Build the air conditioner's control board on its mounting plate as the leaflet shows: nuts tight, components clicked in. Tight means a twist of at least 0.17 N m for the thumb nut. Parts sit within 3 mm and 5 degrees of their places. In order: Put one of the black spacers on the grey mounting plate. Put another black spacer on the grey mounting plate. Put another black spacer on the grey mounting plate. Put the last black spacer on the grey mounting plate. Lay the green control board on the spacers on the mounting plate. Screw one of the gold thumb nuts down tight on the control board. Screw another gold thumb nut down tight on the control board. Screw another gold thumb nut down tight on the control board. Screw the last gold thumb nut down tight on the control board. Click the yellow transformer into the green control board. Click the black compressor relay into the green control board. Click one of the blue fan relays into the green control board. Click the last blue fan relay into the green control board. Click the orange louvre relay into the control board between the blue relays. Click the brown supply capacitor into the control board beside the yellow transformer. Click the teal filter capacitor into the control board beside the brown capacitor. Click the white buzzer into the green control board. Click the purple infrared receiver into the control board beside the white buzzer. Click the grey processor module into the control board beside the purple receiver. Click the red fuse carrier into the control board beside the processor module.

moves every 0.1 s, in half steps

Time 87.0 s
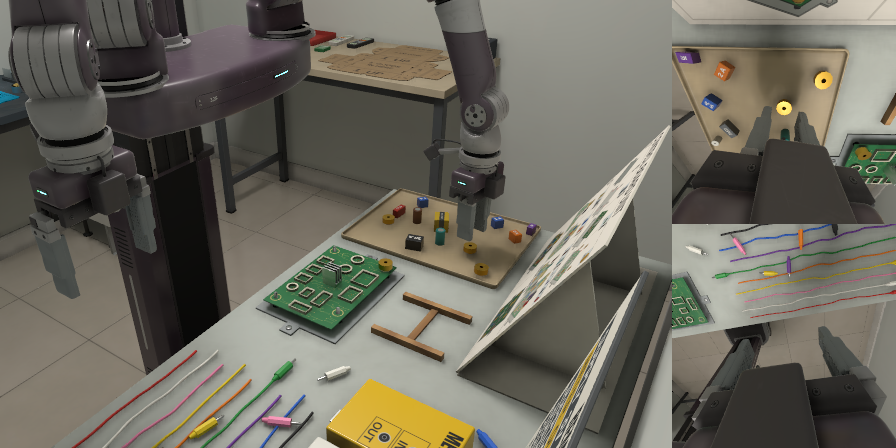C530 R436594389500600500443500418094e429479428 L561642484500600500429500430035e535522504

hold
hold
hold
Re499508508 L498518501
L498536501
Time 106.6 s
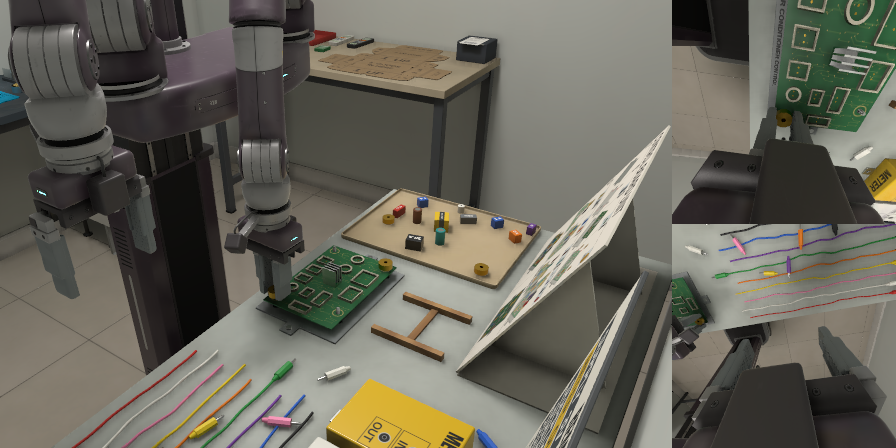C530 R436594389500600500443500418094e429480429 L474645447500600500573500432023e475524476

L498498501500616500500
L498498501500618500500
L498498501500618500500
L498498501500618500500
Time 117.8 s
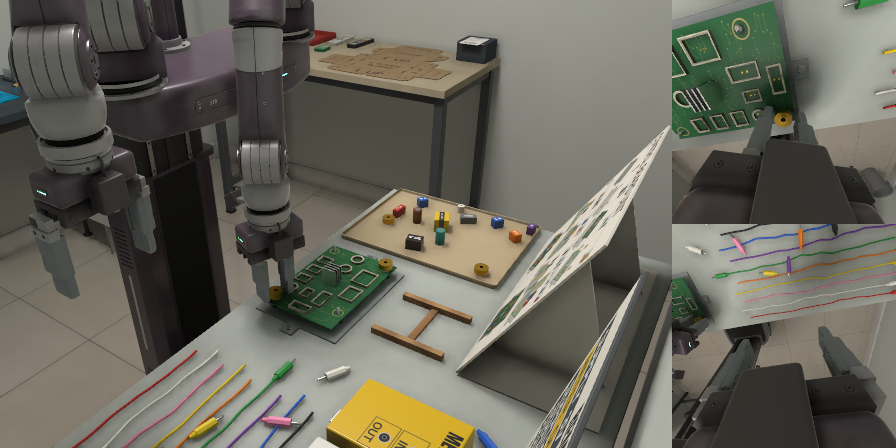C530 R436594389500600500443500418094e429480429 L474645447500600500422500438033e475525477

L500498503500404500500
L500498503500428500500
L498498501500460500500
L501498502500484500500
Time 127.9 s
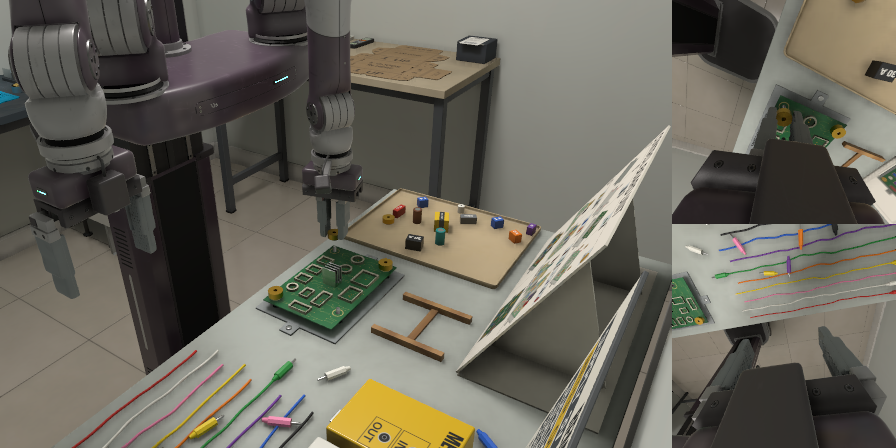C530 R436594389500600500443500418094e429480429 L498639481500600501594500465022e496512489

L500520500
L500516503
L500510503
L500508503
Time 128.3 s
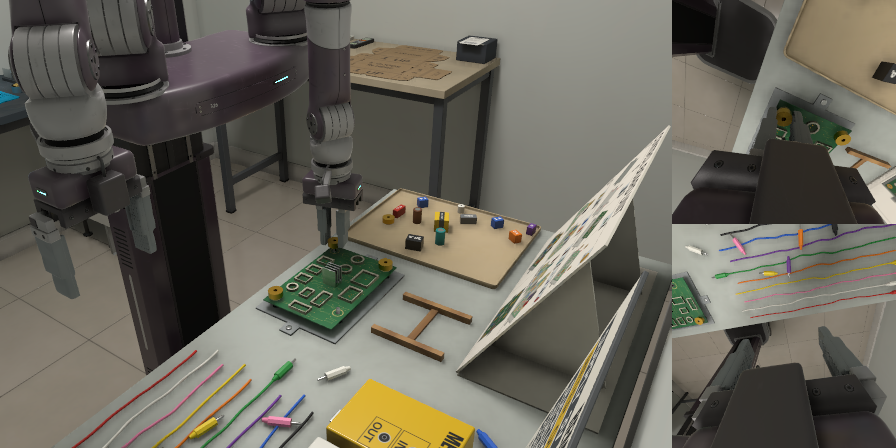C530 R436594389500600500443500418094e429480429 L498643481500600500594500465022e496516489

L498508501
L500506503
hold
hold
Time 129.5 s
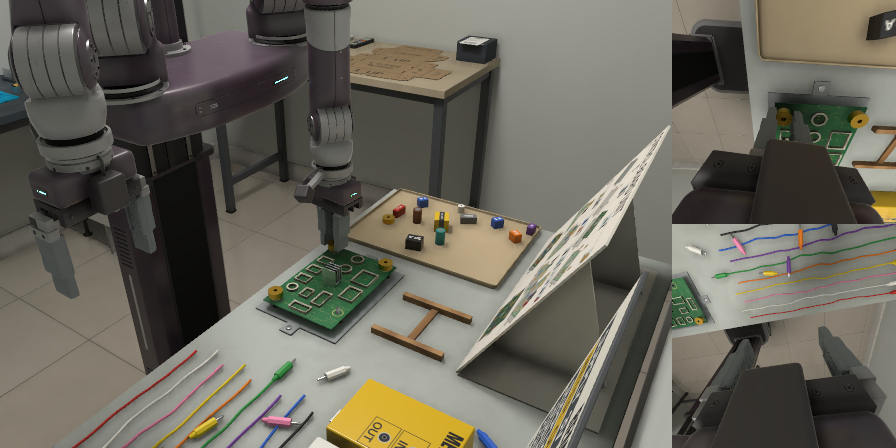C530 R436594389500600500443500418094e429480429 L498644481500600500566500425023e496517490

Re500498500 L500502503500614500500e494506516
L501502502500616500500
L501502502500616500500
L500502500500616500500
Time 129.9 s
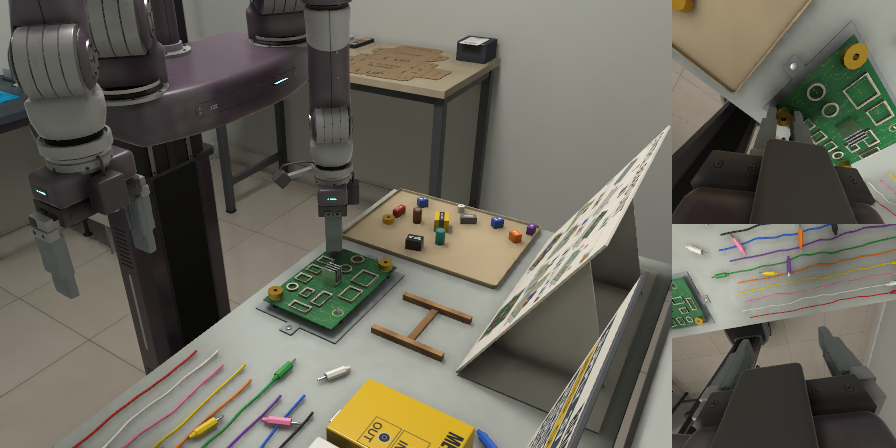C530 R436594389500600500443500418094e429480429 L498644481500600500488500401023e496517490

L500502500500616500500
L500502500500618500500e501502494
L500502500500618500500e499502496
L500502500500616500500e499502498
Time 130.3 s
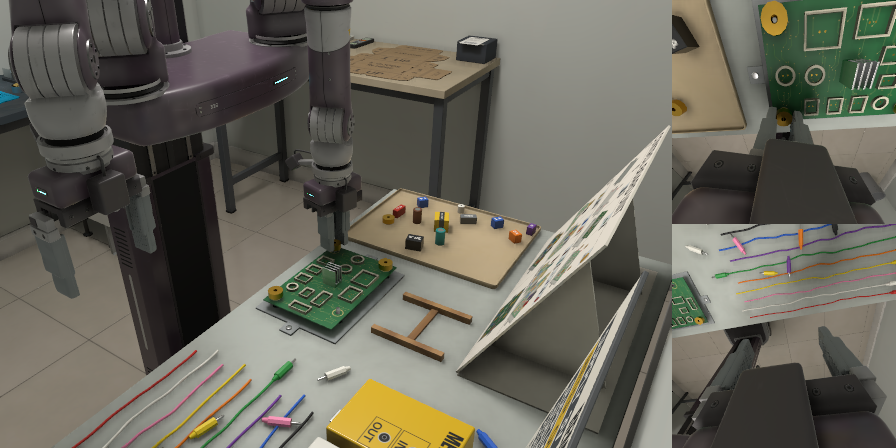C530 R436594389500600500443500418094e429480429 L498644481500600500417500445023e496517489

L500502500500616500500e499502498
L500502500500616500500e497502500
L500502500499618498500
L498502501499618498500
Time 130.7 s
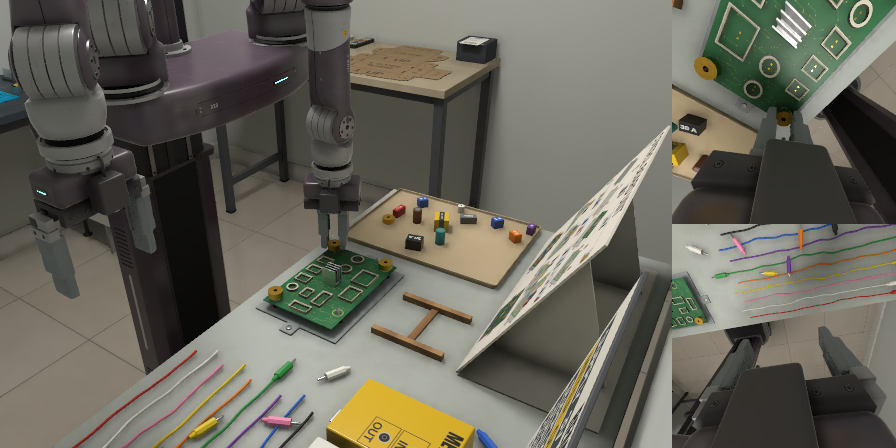C530 R436594389500600500443500418094e429480429 L498644481500600500401500516023e496517490

L498502501500616500500
L498502501500616500500
L498502501500616500500
L498502501500616500500
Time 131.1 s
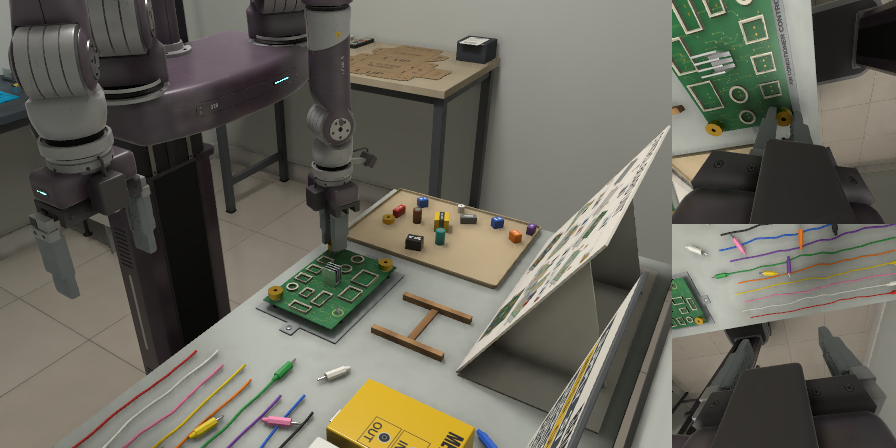C530 R436594389500600500443500418094e429480429 L498644481500600500457500590023e496517490

L498502501500618500500
L498502501500618500500
L498502501500618500500
L500502503500616500500
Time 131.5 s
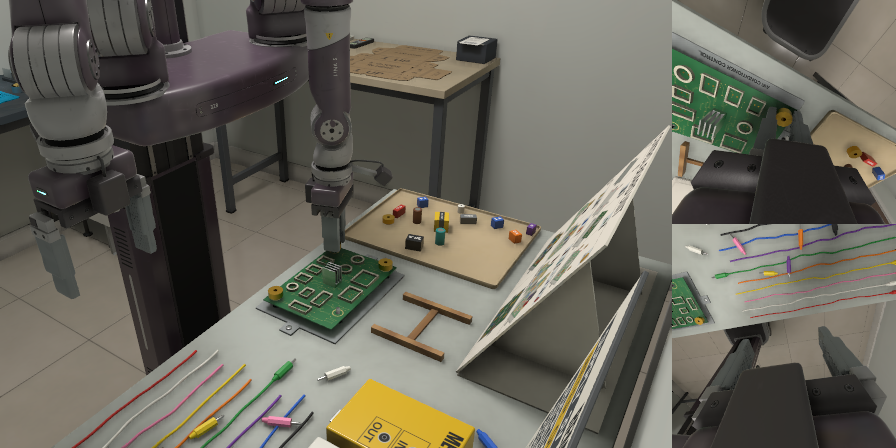C530 R436594389500600500443500418094e429480429 L498644481500600501530499595023e496518489

L500500503500616500500
L500500503500618500500
L500500503500618500500
L500500503500616500500
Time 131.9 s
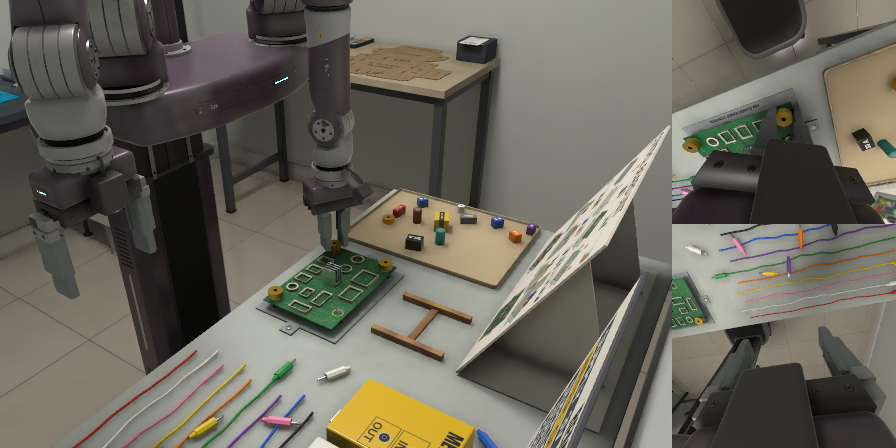C530 R436594389500600500443500418094e429480429 L498644481500600501592500539023e496518490

L501500502500614500500
L501500502500614500500
L501500502499616498500
L501500502499614498500
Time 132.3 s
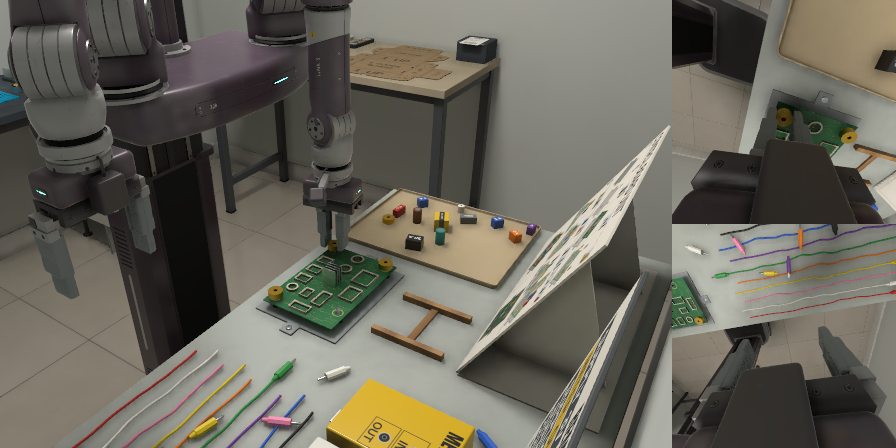C530 R436594389500600500443500418094e429480429 L498644481500600500584500446023e496518490

L501500502500614500500
L501500502500614500500
L501500502499614498500
L502500499499614498500
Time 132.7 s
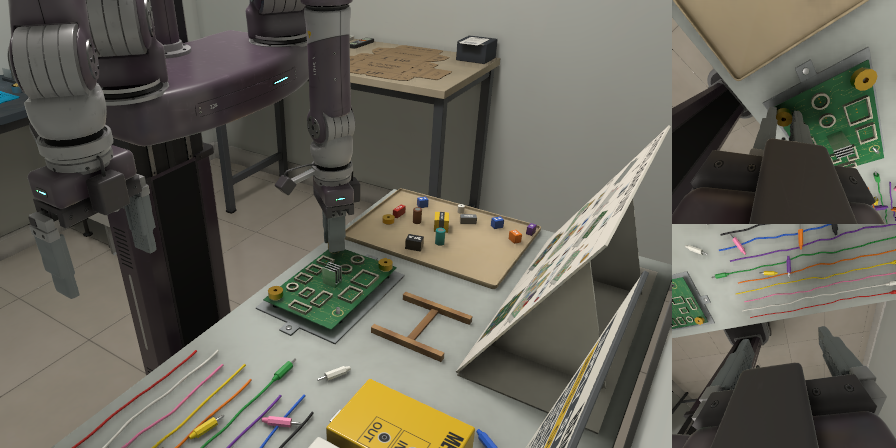C530 R436594389500600500443500418094e429480429 L498644481500600500516500401023e496518490

L502500499499616498500
L502500499499612498500
L502500499499596498500
L502500499499574498500
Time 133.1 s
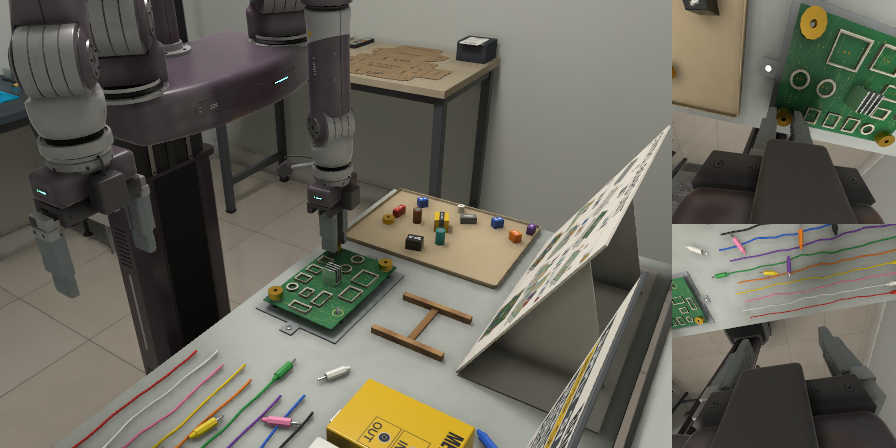C530 R436594389500600500443500418094e429480429 L498644481500600500443500418023e496518490

L502500499500542500500
hold
hold
L502500499499498498500
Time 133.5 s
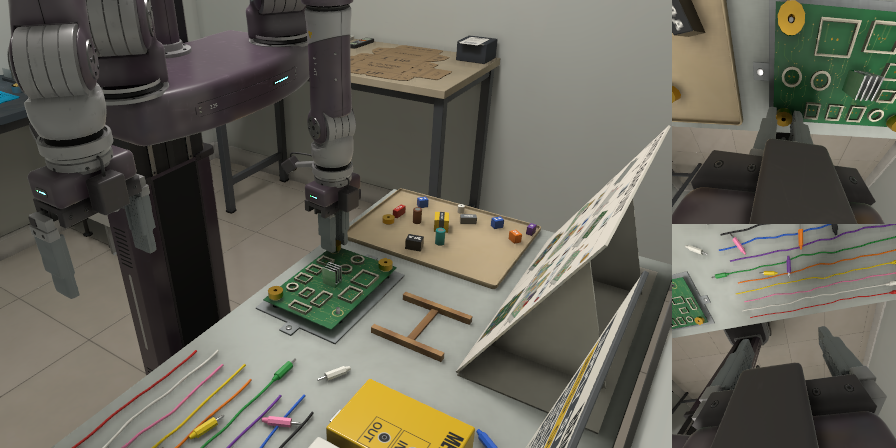C530 R436594389500600500443500418094e429480429 L498644481499600501433500426023e496518490

hold
hold
L501498502500500500500
hold
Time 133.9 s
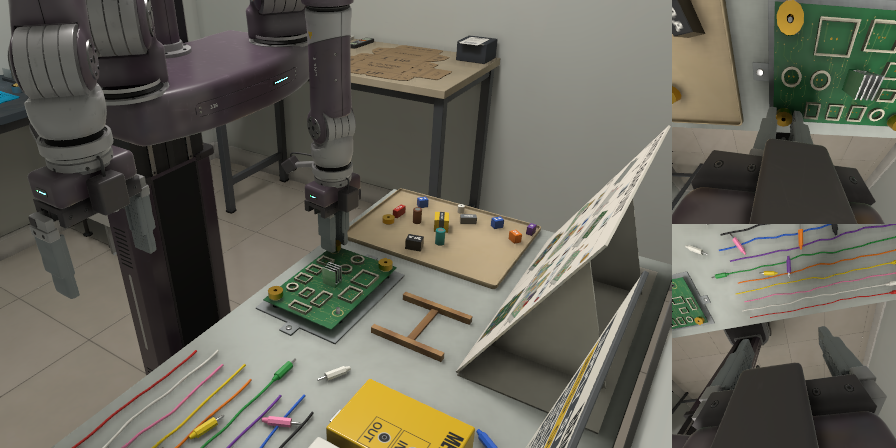C530 R436594389500600500443500418094e429480429 L498644481500600501432500426023e496518489

hold
hold
L500498503500500500500
hold
hold
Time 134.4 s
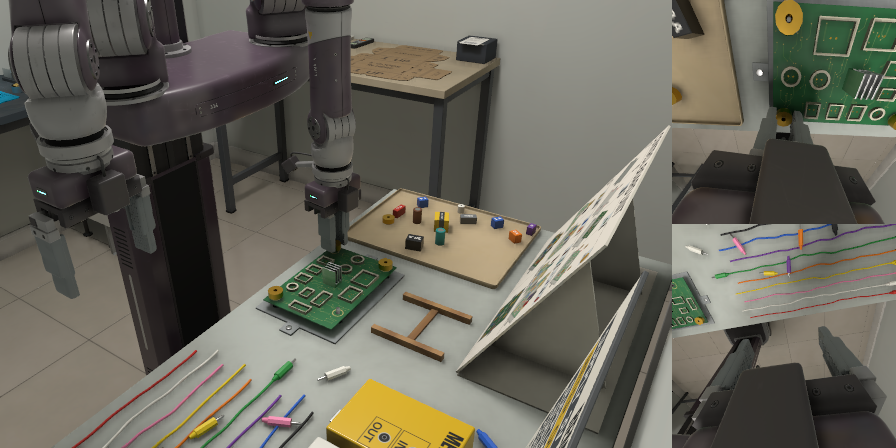C530 R436594389500600500443500418094e429480429 L498644481500600501432501427023e496518489

hold
L500498503499494498511
L500500500497476500500
L500500500497456500500
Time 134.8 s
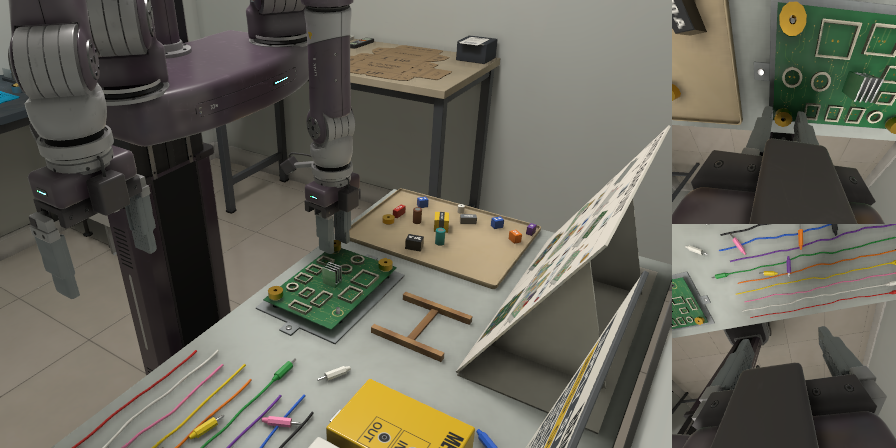C530 R436594389500600500443500418094e429480429 L498645481500600501437500422034e496518489

L501500502500428500500
L500500503500406500500
L501498502498392501500
L500498503498386501500
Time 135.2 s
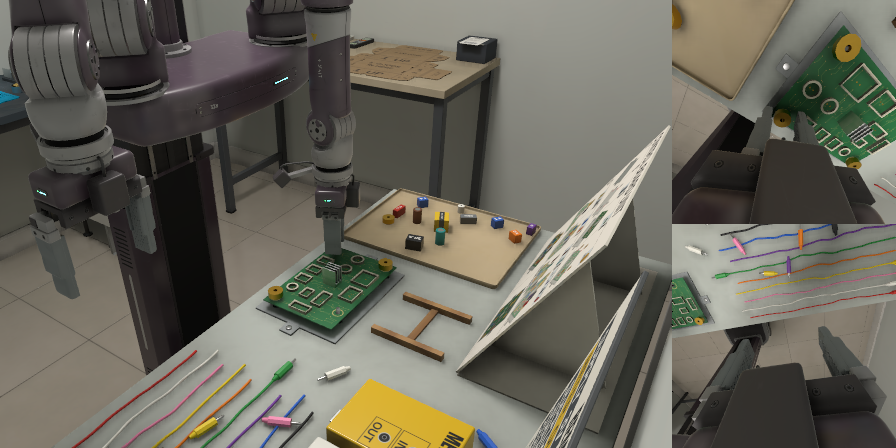C530 R436594389500600500443500418094e429480429 L499645481500600500497500400034e496518490

L500498503500384500500
L499500506500384500500
L500498503498384501500
L500498503498384501500
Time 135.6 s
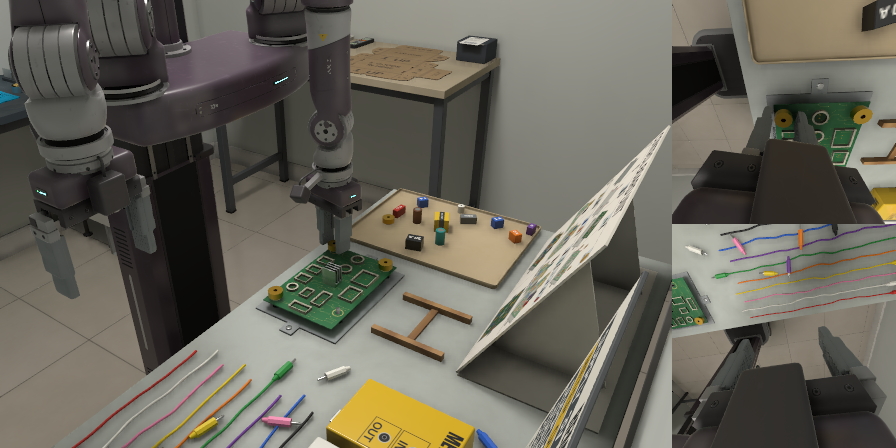C530 R436594389500600500443500418094e429480429 L498645481500600500567500425034e496518490

L500498503500384500500
L500500503500384500500
L500500503500384500500
L500498503500384500500
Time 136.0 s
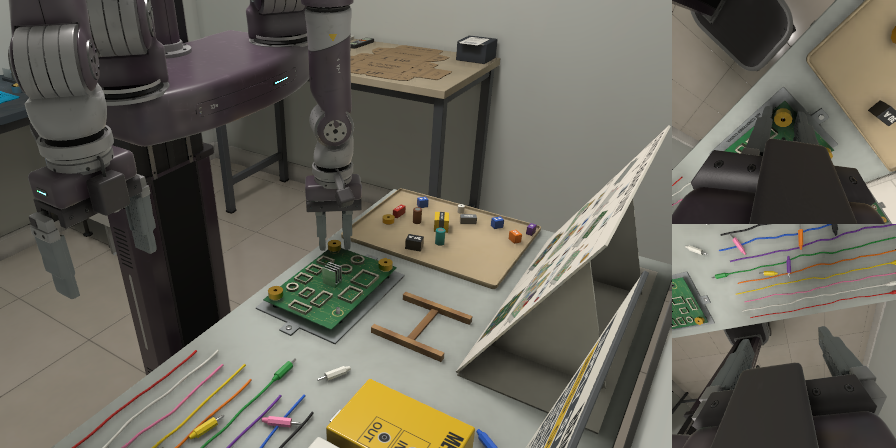C530 R436594389500600500443500418094e429480429 L498645481500600500599500514034e496518490

L498498504500384500500
L498498501499384498500
L498498501499384498500
L500498503498384501500
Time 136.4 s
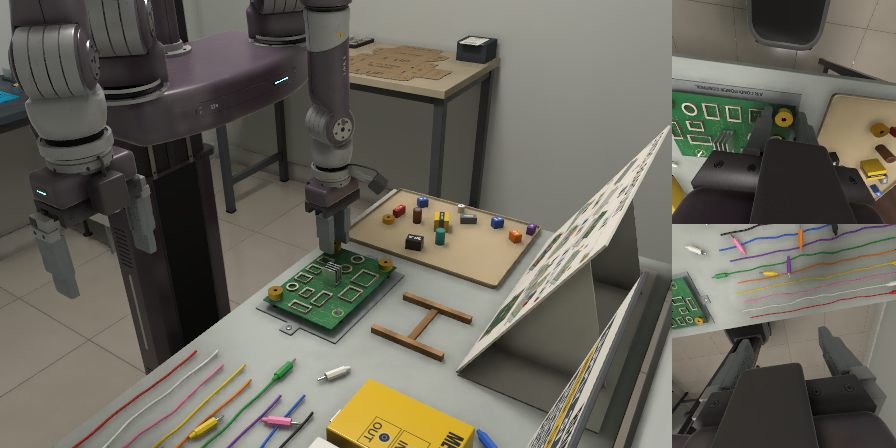C530 R436594389500600500443500418094e429480429 L498645481500600500563500578034e495518490

L500500503498384501500
L500500503500384500500
L500498503500384500500
L500498503500384500500
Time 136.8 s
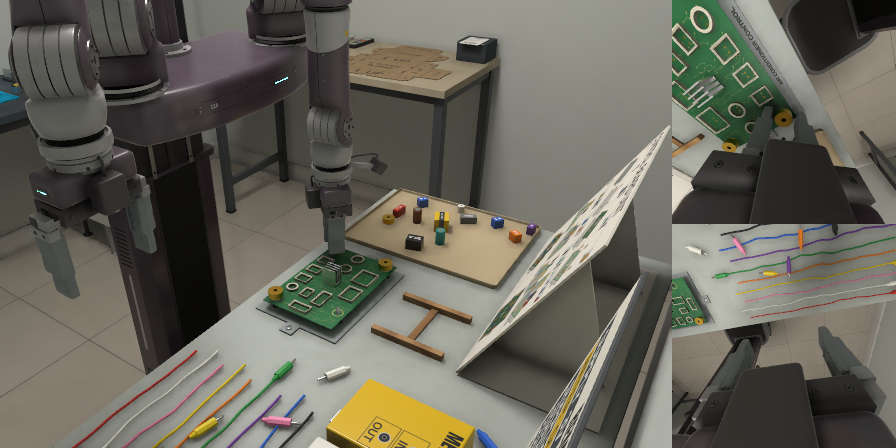C530 R436594389500600500443500418094e429480429 L498645481500600500470500595034e495518490

L498498501498384501500
L498500501498384501500
L500500503500384500500
L501498504500384500500
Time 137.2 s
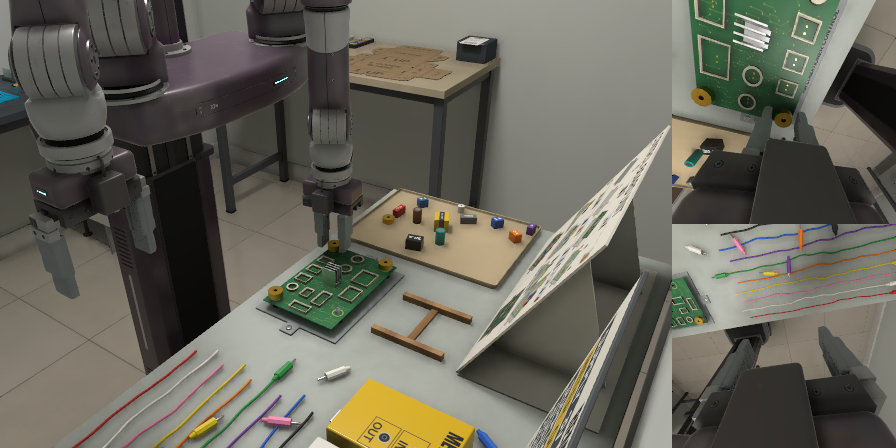C530 R436594389500600500443500418094e429480429 L498645481500600500408500538034e495518490

L500498503498386501500
L500498503498384501500
L500500503500384500500
L500500503500384500500
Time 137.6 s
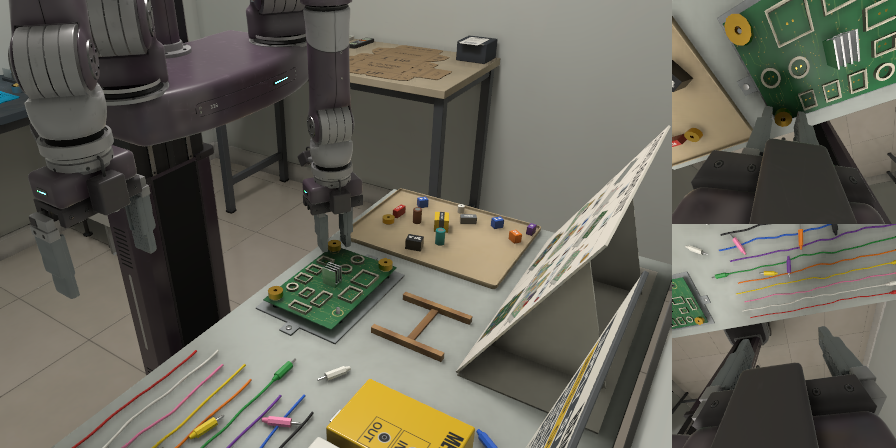C530 R436594389500600500443500418094e429480429 L498645481500600500411500454034e496518490

L501498502500386500500
L501498502500384500500
L500498503498384501500
L500498503498384501500
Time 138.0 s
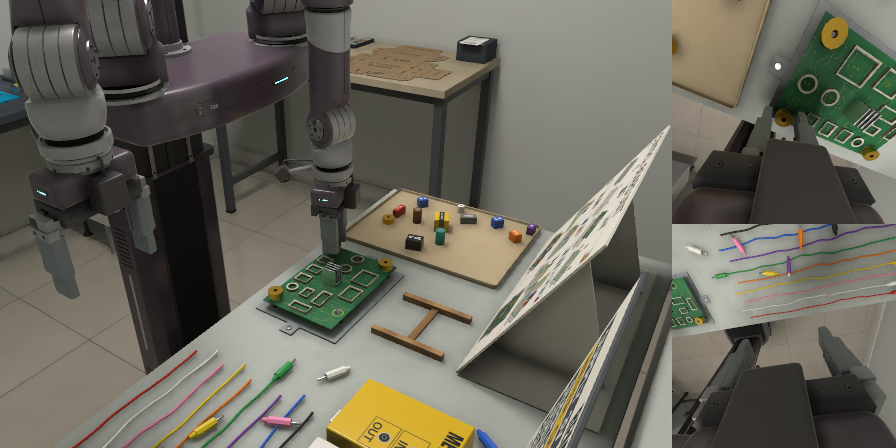C530 R436594389500600500443500418094e429480429 L499645481500600501467501406034e496518490

L500498503498384501500
L500500503500384500500
L498500501500384500500
L497498502500386500500
